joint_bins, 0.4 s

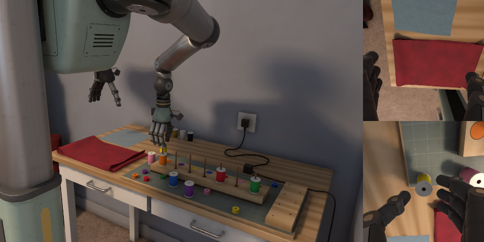R joints 78 -2 -114 65 -64 -2 -21, 520 33 77, 0 -1 -100, -100 -2 0, 39, tips 0 -29 145, 23 27 147, 0 28 146, -23 27 146. L joints 102 55 -120 109 -68 0 -128, 480 319 213, 0 0 -100, 0 -100 0, 126, tips 0 76 145, 23 -74 147, 0 -74 147, -23 -74 147. Torso joints 824. Base. Camera -423 -632 501, 82 50 -28, 53 -85 3

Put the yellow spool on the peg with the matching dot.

121 127 124 119 135 128 122 47 128 133 128 128 123 128 128 120 128 128 121 128 128 128 128 128 128 128 128 255 128 128 128 128 128 128 128 128 128 128 128 128 128 128 128 128
